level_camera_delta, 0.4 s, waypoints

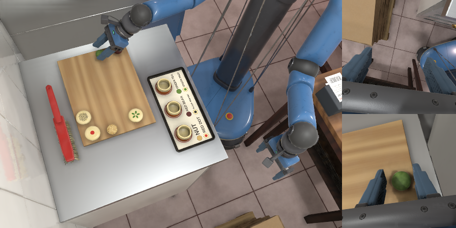R -167 1042 669, -69 68 -26, -35 0 94, 49. L 436 1004 243, -5 99 -12, -41 9 91, 94. Base. Camera 1986, 9 92 37, 99 -10 0

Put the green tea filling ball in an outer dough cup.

R500507500
